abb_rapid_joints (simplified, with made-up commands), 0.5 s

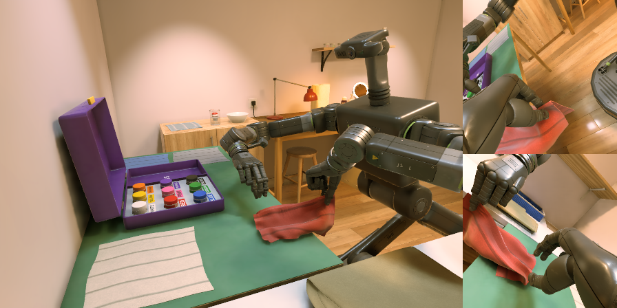R joints 91 28 -73 85 124 -48 -51, 553 56 77, 0 50 -87, 1 87 50, 30, tips 15 24 124, 24 69 125, 6 70 125, -10 40 66, -22 39 60. L joints 108 64 -84 126 115 -63 -31, 386 143 66, 0 -1 -100, 0 100 -1, 0, tips 16 -40 126, 18 -54 127, 7 -45 62, -10 -43 56, -22 -42 51. Torso joints 130. Base. Camera 844 733 440, -28 -91 -31, -95 31 -4
T_ROB_R: MoveAbsJ [91.1,28.3,-72.9,84.9,123.8,-47.7,-51.3], v10, fine, tool0;
T_ROB_R: g_MoveTo 30.4;
T_ROB_R: Set_thumb [15.4,24.1,124.4];
T_ROB_R: Set_index [23.6,69.3,125.4];
T_ROB_R: Set_middle [6.0,69.6,124.8];
T_ROB_R: Set_ring [-9.6,40.2,65.7];
T_ROB_R: Set_little [-21.6,39.3,59.6];
T_ROB_L: MoveAbsJ [107.8,63.6,-84.0,125.9,114.9,-63.1,-30.8], v10, fine, tool0;
T_ROB_L: g_MoveTo 0.0;
T_ROB_L: Set_thumb [15.9,-40.2,125.8];
T_ROB_L: Set_index [17.8,-54.3,126.5];
T_ROB_L: Set_middle [6.6,-45.0,62.4];
T_ROB_L: Set_ring [-9.9,-42.7,55.9];
T_ROB_L: Set_little [-21.7,-41.6,50.6];
Set_torso [130.5];
Set_base [0.0,0.0,0.0];

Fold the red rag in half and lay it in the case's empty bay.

T_ROB_R: MoveAbsJ [88.7,26.7,-73.9,83.9,122.9,-45.8,-53.3], v60, fine, tool0;
T_ROB_R: g_MoveTo 30.5;
T_ROB_R: Set_thumb [15.4,24.3,124.4];
T_ROB_R: Set_index [24.1,68.6,125.4];
T_ROB_R: Set_middle [6.0,69.7,124.8];
T_ROB_R: Set_ring [-9.7,40.4,65.7];
T_ROB_R: Set_little [-21.4,39.3,59.6];
T_ROB_L: MoveAbsJ [107.9,63.6,-83.9,125.9,114.9,-63.1,-30.7], v10, fine, tool0;
T_ROB_L: g_MoveTo 0.5;
T_ROB_L: Set_thumb [15.9,-55.1,121.7];
T_ROB_L: Set_index [18.3,-39.9,121.5];
T_ROB_L: Set_middle [6.6,-44.9,63.1];
T_ROB_L: Set_ring [-10.3,-42.3,55.9];
T_ROB_L: Set_little [-21.1,-40.9,51.2];
Set_base [-0.2,0.0,0.0];
